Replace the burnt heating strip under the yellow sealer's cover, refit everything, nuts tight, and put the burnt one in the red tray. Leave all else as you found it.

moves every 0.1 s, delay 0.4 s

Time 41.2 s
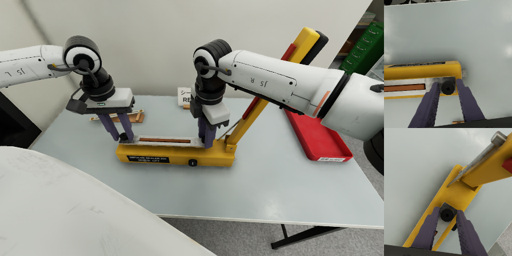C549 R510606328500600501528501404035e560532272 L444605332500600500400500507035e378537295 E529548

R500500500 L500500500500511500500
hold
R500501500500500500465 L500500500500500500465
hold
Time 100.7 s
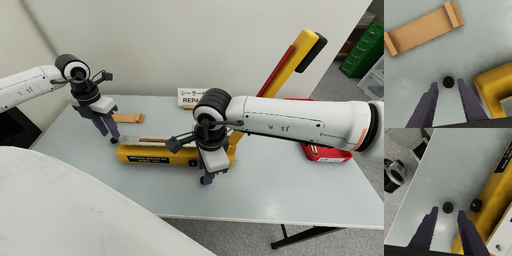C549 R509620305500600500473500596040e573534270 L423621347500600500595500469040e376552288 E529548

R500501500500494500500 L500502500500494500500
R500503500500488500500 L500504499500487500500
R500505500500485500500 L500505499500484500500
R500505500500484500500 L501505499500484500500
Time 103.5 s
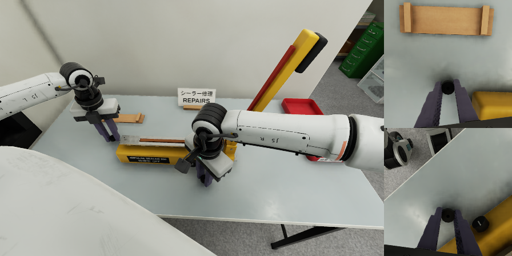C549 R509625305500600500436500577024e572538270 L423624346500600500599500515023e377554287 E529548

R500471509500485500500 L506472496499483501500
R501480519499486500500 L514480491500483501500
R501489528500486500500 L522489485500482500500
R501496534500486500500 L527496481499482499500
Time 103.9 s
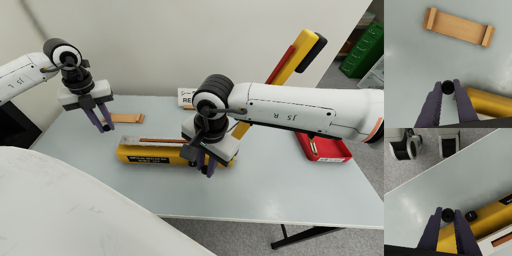C549 R509609305500600500422500562024e574530269 L423609346501600501592499540023e377553288 E529548

R501499537501486500500 L530499480499483499500
R502502533501488499500 L531500480500483499500
R502504526501490499500 L529501481500484499500
R501508515501494500500 L519507487499490499500
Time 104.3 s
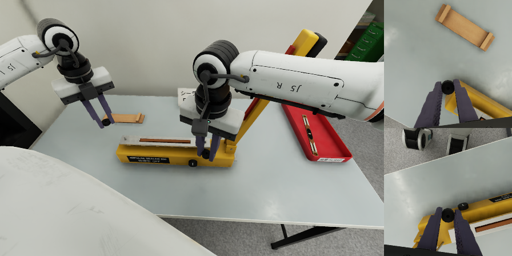C549 R509600312500600499411500546024e570527270 L428601343499600501580500560023e377549291 E529548

R500510506 L508512495499496499500
R500507502 L502509499
L501503500
hold
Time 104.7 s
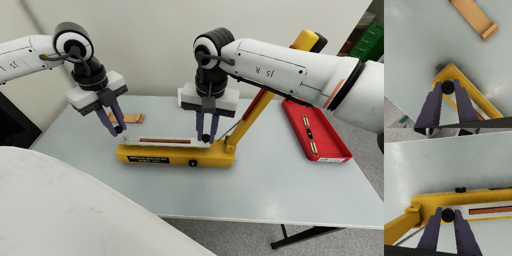C549 R510600327500600499403501526024e560529272 L442600333499600501559500580023e378538295 E529548

hold
hold
R499502500 L499502500
R499504499 L499504500
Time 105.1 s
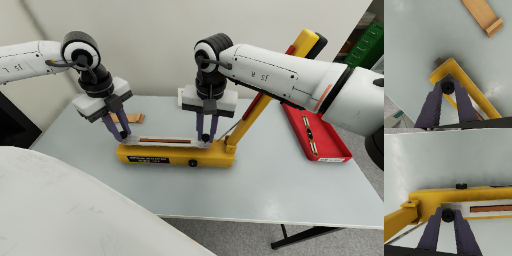C549 R510603329500600500403500524024e559531272 L444604332500600500556500583023e379536295 E529548

R500505499 L500505500
R500505500 L500504501
R500505500 L500505501
R500506500 L500505500
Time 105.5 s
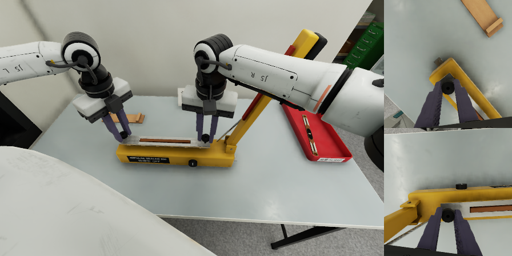C549 R510604329500600500403500524024e559531272 L444604332500600500556500583023e378536295 E529548

R500503500
hold
hold
R500501499500523500500 L500502500500522500500
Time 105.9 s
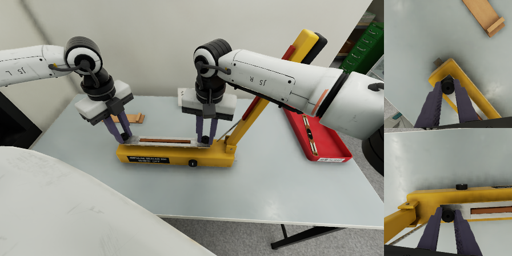C549 R510606329500600500403500525024e559532272 L444606332500600500557500582023e379536295 E529548

R500502499500546500500 L500502500500546500500
R500502499500554500500 L500502500500554500500
R500501499500555500500e502510500 L500502500501555500500
R500501499500556500500 L500502500501556500500
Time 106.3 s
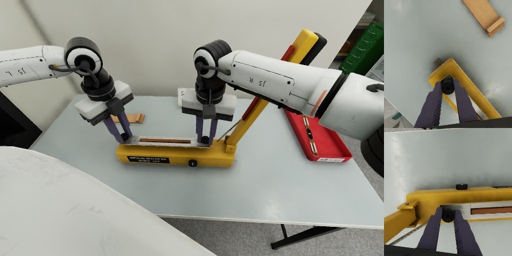C549 R510606329500600500404500529024e559532273 L444606332500600500560500580023e378536295 E529548

R500501499500556500500 L500502500500556500500
R500501499501555500500 L500502500500555500500
R500501499501555500500 L500502500501555500500
R500501499501556500500 L500502500500555500500
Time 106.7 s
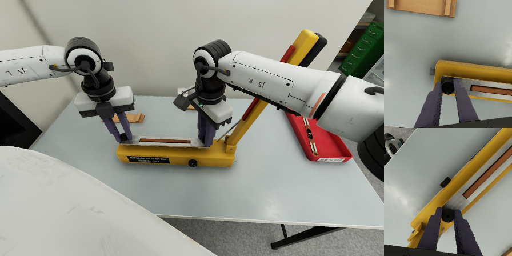C549 R510606329500600500454500589024e559534273 L444606332500600500599500512023e379536295 E529548

R500501499500556500500 L500502500500556500500
R500501499500555500500 L500502500500556500500
R500501499500555500500 L500502500500555500500
R500501499500556500500 L500502500500555500500
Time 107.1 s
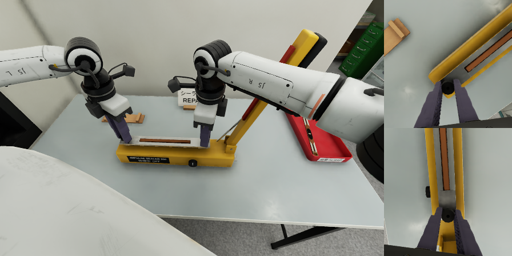C549 R510606329500600500535500594024e559534273 L444606332500600500576500435023e379536295 E529548

R500501499500556500500 L500502500500556500500
R500501499501555500500 L500502500500556500500
R500501499501555500500 L500502500500555500500
R500501499500556500500 L500502500500555500500
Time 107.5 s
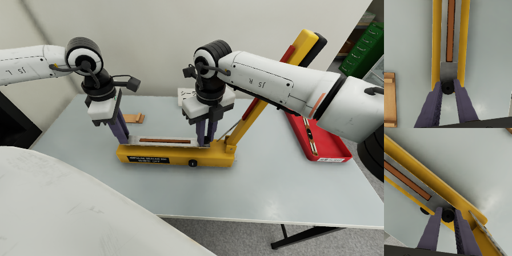C549 R510606329500600500593500537024e559534273 L444606332500600500504500400023e379535296 E529548

R500501499500556500500 L500502500500555500500
R500501499500555501500e502502500 L500502500500556500500
R500501499500555501500 L500502500500556500500
R500501499500556500500 L500502500500555500500
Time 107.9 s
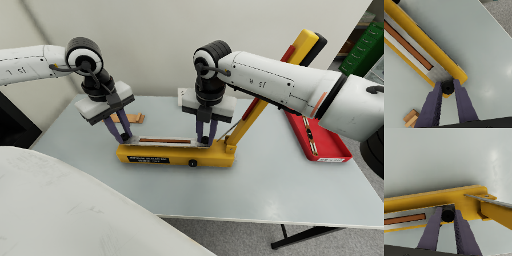C549 R510606329500600500590500457024e560533273 L444606332500600500429500430023e379534296 E529548

R500501499500556500500 L500502500500555500500
R500501499501556500500 L500502500500556500500
R500501499501552500510e503505500 L500502500500552500511
R500501499500532500500 L500502500500532500500
